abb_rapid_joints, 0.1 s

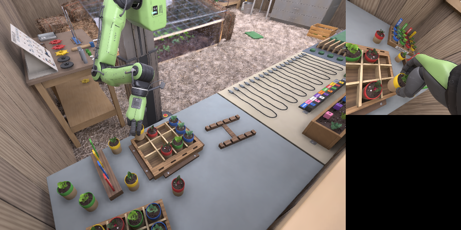R joints 6 35 111 -101 50, 444 -414 949, -14 -11 -98, 62 -78 0, 40, tips 15 19 124, 23 74 126, 6 74 125, -10 42 57. Torso joints 785. Base. Camera 892 -649 1485, -52 50 -69, 71 71 -2
MoveAbsJ [5.8,34.7,111.5,-100.8,49.5], vmax, fine, tool0;
g_MoveTo 40.1;
Set_thumb [15.5,19.1,124.0];
Set_index [23.4,74.2,125.6];
Set_middle [6.4,74.2,125.0];
Set_ring [-10.0,42.4,56.8];
Set_torso [785.0];
Set_base [0.0,0.0,0.0];

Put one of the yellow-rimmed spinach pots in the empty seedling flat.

MoveAbsJ [5.8,34.5,111.4,-100.8,49.5], vmax, fine, tool0;
g_MoveTo 25.4;
Set_thumb [16.1,26.2,122.8];
Set_index [22.9,70.2,125.1];
Set_middle [6.4,71.1,124.0];
Set_ring [-10.0,42.0,57.0];
